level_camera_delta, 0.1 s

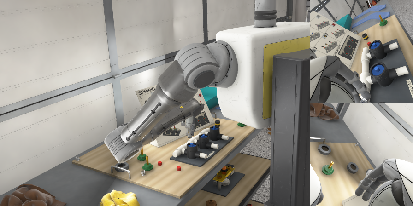R 56 541 1559, 0 100 0, -100 0 4, 39, tips 14 23 134, 25 78 135, 7 78 135, -11 43 71. L 111 615 1452, 0 100 0, -24 0 -97, 9, tips 16 -36 134, 26 -62 136, 6 -61 135, -11 -47 60. Base. Camera 741, -2 30 95, 100 7 0

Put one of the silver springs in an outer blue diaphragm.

R500500500500500500501t500500500m500500500r500500500 L504507491500500500491t499490497i499507498m500504498r500500500 B500500500
